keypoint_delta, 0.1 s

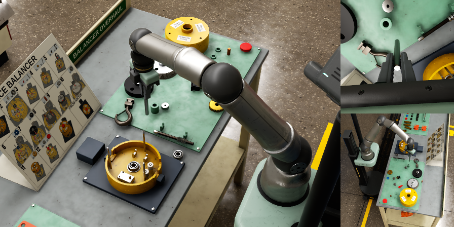R -97 1169 1152, 0 100 0, 54 0 -84, 12. Camera 2236, -1 74 67, 100 1 0

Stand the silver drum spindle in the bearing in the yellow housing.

R492477446506500490494500509
